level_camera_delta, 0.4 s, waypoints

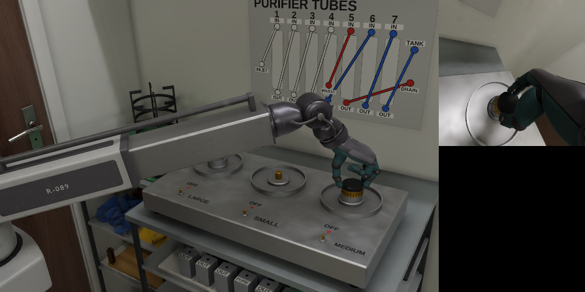R 289 571 932, -1 100 1, 100 1 6, 46, tips 15 14 122, 24 75 123, 7 75 123, -8 29 64, -17 31 56. Base. Camera 706, -3 44 90, 100 7 0

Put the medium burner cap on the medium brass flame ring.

R496481503500500500505t500496500i500504500m500504500r500500499l500500501 B500500500
